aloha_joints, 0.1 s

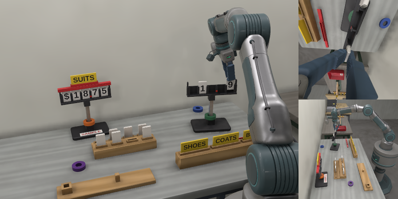R joints 29 42 61 -16 74 93, 603 -393 233, -9 -25 -96, 89 -46 4, 6. Torso joints 124. Base. Camera -397 604 747, 79 -46 -40, -52 -86 -4
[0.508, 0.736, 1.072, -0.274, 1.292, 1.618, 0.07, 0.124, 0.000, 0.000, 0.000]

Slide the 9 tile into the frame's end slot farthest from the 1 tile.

[0.509, 0.738, 1.093, -0.275, 1.268, 1.624, 0.00, 0.124, 0.000, 0.000, 0.000]
